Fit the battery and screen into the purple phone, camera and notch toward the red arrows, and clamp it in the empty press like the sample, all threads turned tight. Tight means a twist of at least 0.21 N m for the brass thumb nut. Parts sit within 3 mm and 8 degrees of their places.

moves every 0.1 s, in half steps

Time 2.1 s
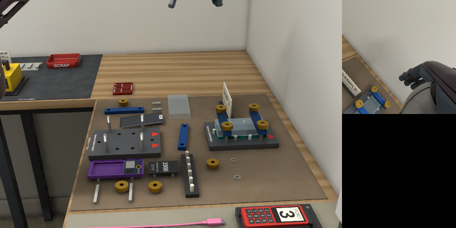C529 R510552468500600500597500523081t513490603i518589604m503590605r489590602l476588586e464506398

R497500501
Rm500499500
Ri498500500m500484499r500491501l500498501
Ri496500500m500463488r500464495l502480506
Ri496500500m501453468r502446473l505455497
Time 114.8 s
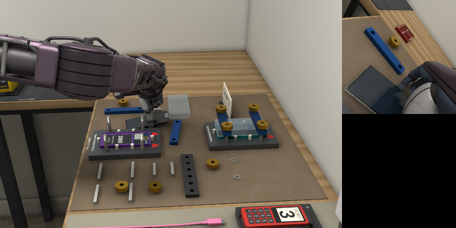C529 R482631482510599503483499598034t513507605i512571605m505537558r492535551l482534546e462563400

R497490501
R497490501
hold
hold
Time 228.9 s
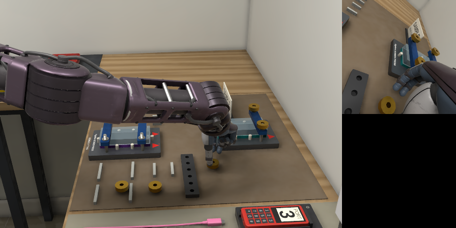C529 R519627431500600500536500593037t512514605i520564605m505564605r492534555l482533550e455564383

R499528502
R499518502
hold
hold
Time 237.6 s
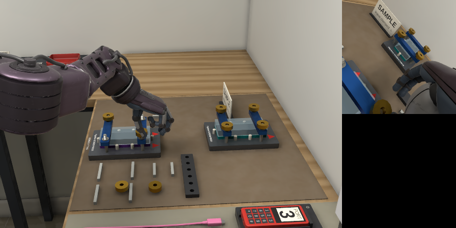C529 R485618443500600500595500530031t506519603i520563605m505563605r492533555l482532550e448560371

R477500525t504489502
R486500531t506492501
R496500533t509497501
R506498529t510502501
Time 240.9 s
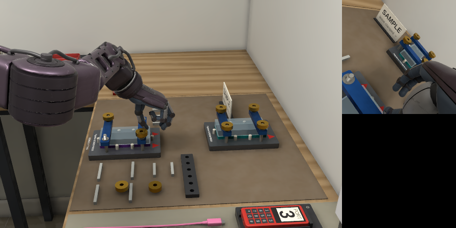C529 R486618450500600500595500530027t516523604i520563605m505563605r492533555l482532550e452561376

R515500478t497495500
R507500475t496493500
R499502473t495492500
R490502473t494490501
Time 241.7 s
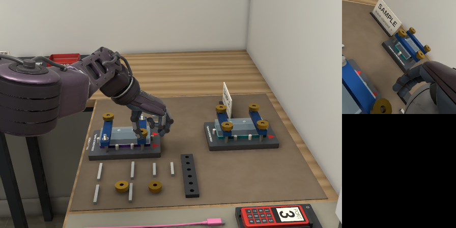C529 R484618443500600500595500530039t508511604i520563605m505563605r492533555l482532550e448560370

R480500524t503494501
R488500530t504498501
R497500530t504502501
R505500527t504505501
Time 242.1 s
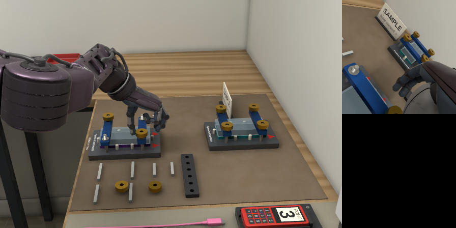C529 R483618447500600500595500530044t511507605i520563605m505563605r492533555l482532550e450561374

R511500518t503506500
R518500508t502507500
R521500499t500508499e502490501
R519500487t499507499
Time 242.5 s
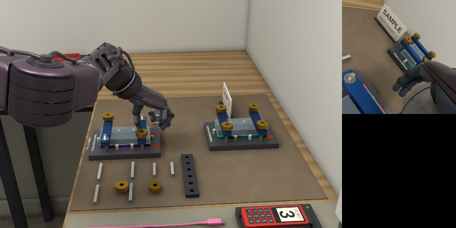C529 R486619449500600500595500530039t517511605i520563605m505563605r492533555l482532550e452561376

R517498477t496508499
R512500470t493507499
R504500467t491505500
R493500468t489499500
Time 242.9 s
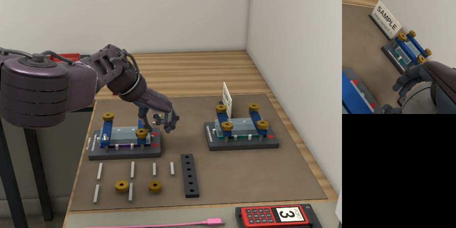C529 R488618445500600500596500529025t518525603i520563605m505563605r492533555l482532550e450560373

R482502478t488494501
R474502490t490490501
R472502503t493489501
R474502514t498488501
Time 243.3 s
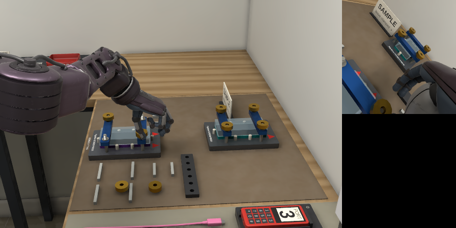C529 R485619443500600500595500530032t505518604i520563605m505563605r492533555l482532550e448560370

R480500519t502491501
R486500516t504494501
R493498510t508497501
Rt509500501
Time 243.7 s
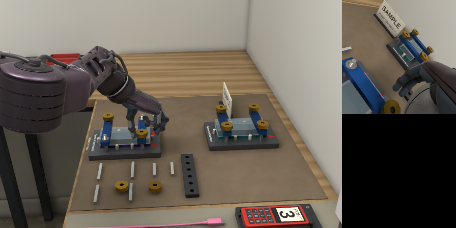C529 R482619445500600500595500530041t507509604i520563605m505563605r492533555l482532550e449561372

Rt507503501
Rt505505500
Rt504506500
R500500504t504507500
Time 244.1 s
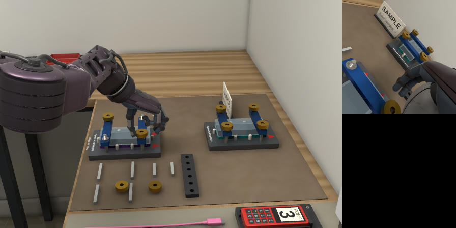C529 R482619445500600500595500530041t512509605i520563605m505563605r492533555l482532550e449561372

R500500515t503508500
R502500525t503509499
R507500528t503510499
R514500522t502511499
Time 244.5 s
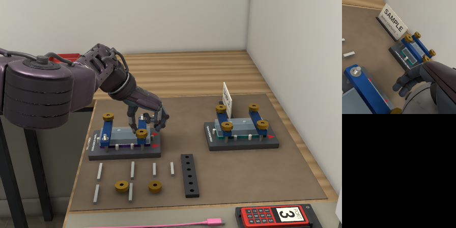C529 R483619449500600500595500530036t516514605i520563605m505563605r492533555l482532550e451561375

R520500509t500510499
R521500497
R519498487t498502500
R516498479t496500500
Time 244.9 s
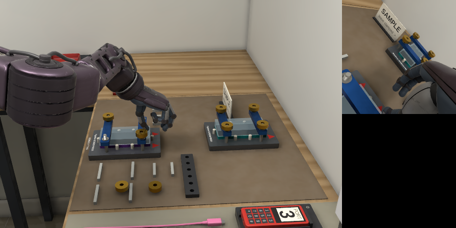C529 R487619448500600500595500530028t518522604i520563605m505563605r492533555l482532550e452561376

R508500473t495497500
R500502471t493495500
R489502473t492492501
R481502480t493489501
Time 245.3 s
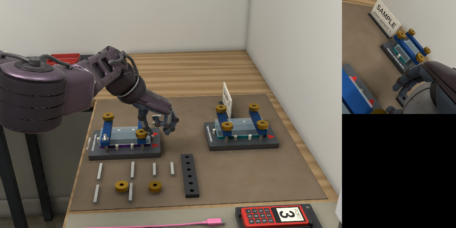C529 R488619443500600500596500530025t512525603i520563605m505563605r492533555l482532550e449560372

R474502490t495487502
R472502503t498486501
R474500514t501488501
R478500523t503492501
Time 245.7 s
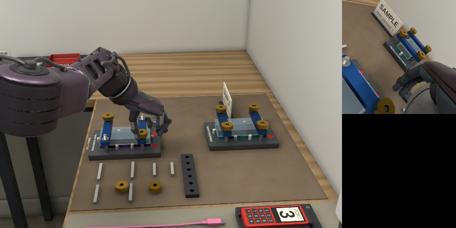C529 R483619444500600500595500530040t507510604i520563605m505563605r492533555l482532550e448561371

R486500529t504497501
R496500531t506501501e518496524
R505500527t505503500
R513500519t504506500
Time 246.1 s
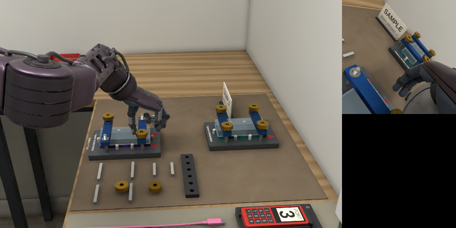C529 R483619449500600500595500530042t513508605i520563605m505563605r492533555l482532550e451561375

R518500508t502507500
R521500499t500508499
R519500487t498507499
R522500482t496507499
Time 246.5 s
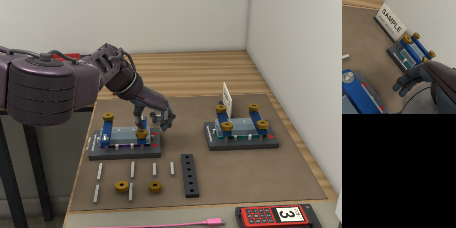C529 R487619449500600500595500530037t521513604i520563605m505563605r492533555l482532550e452561376

R531498490t493506499
R533496491t492504500
R517498473t491501500
R490496456t497498500
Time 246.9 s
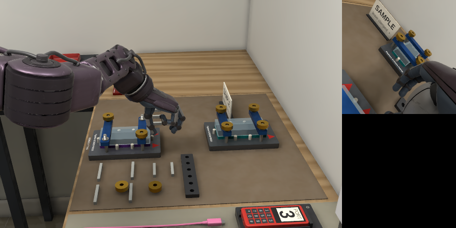C529 R492619445500600500595500530031t512519604i520563605m505563605r492533555l482532550e451560375

R460498457t499497500
R443498476
R440500510
R451498530
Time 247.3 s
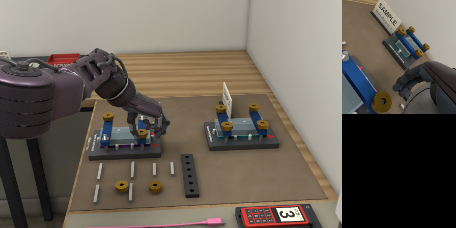C529 R482618442500600500595500530034t512516604i520563605m505563605r492533555l482532550e447560368

R469500528
hold
Rt501500500
hold
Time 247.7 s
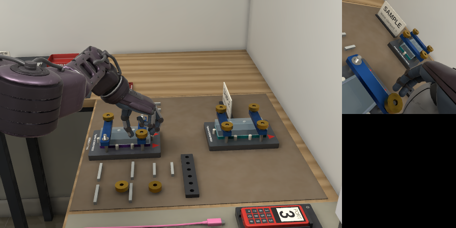C529 R479619444500600500595500530034t512516604i520563605m505563605r492533555l482532550e448561371

hold
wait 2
R498500504
hold
hold
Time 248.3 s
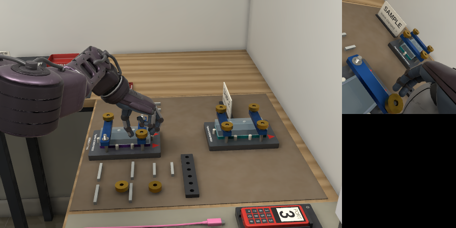C529 R479619444500600500595500530034t513516604i520563605m505563605r492533555l482532550e448561371

hold
R496482494500490500500t500499500i500501500m500501500
R495466487500480500500
R493464477500468500500
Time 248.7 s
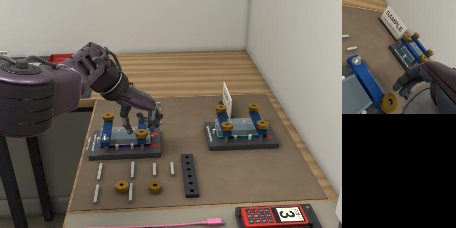C529 R479615443500600500593500538036t513515604i520564605m505564605r492533555l482532550e446560368

R491476472500462500500
R490488469500458500500
R490494469500456500500
R490500469500456500500
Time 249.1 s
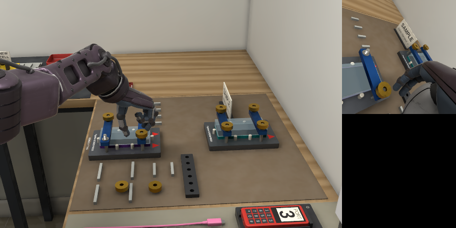C529 R477613437500600500579500562036t513515604i520564605m505564605r492533555l482532550e439557360

R490502469500456500500
R490504469500456500500
R490504469500456500500
R490508469500456500500
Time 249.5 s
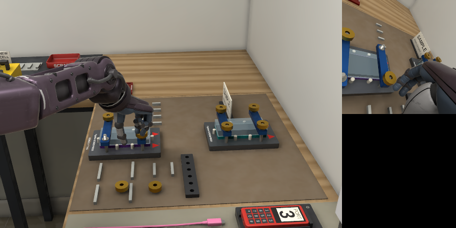C529 R476613431499600500561500580036t513515604i520564605m505564605r492533555l482532550e432557354

R490508469500454500500
R490510469500454500500
R492510470501454498500
R490512469499456497500
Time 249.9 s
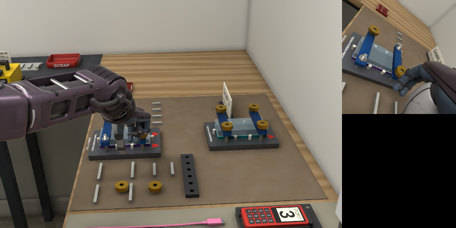C529 R474616424500600501531500595036t513515604i520564605m505564605r492533555l482532550e428556352

R490514469498456499500
R490516469498454499500
R492518470500454500500
R490520469500454500500
